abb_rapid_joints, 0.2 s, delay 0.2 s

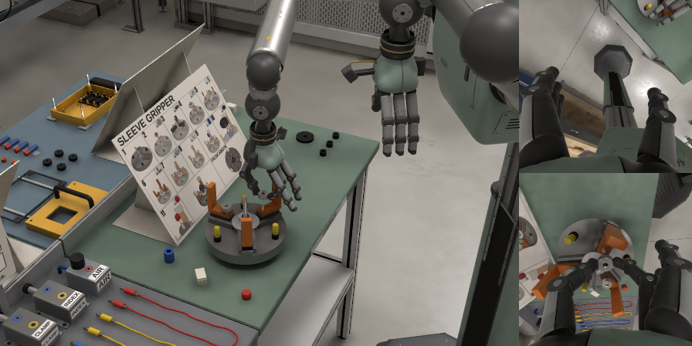R joints 95 22 -114 97 -67 2 20, 512 -94 136, 0 1 -100, -82 58 1, 19, tips 0 -20 144, 23 77 145, 0 17 146, -23 86 142. L joints 134 38 -87 140 -80 45 -73, 311 131 439, 0 0 -100, 0 -100 0, 126, tips 0 76 145, 23 -74 147, 0 -74 147, -23 -74 147. Torso joints 873. Base. Camera 697 1176 1119, -11 -80 -59, -99 14 -1
T_ROB_R: MoveAbsJ [94.8,21.8,-113.5,97.0,-67.5,2.0,19.9], vmax, fine, tool0;
T_ROB_R: g_MoveTo 19.2;
T_ROB_R: Set_thumb [0.0,-19.5,144.5];
T_ROB_R: Set_index [23.0,77.3,144.9];
T_ROB_R: Set_middle [0.0,17.4,146.4];
T_ROB_R: Set_ring [-23.0,86.0,141.9];
T_ROB_L: MoveAbsJ [133.6,38.3,-87.1,140.3,-80.4,44.6,-73.1], vmax, fine, tool0;
T_ROB_L: g_MoveTo 126.1;
T_ROB_L: Set_thumb [0.0,75.7,144.9];
T_ROB_L: Set_index [23.0,-74.1,146.5];
T_ROB_L: Set_middle [0.0,-74.1,146.5];
T_ROB_L: Set_ring [-23.0,-74.1,146.5];
Set_torso [872.6];
Set_base [0.0,0.0,0.0];

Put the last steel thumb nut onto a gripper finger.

T_ROB_R: MoveAbsJ [93.1,21.5,-114.2,95.8,-66.1,0.5,19.2], vmax, fine, tool0;
T_ROB_R: g_MoveTo 4.4;
T_ROB_R: Set_thumb [0.0,-9.3,141.6];
T_ROB_R: Set_index [23.0,77.4,144.9];
T_ROB_R: Set_middle [0.0,1.8,140.1];
T_ROB_R: Set_ring [-23.0,88.2,140.2];
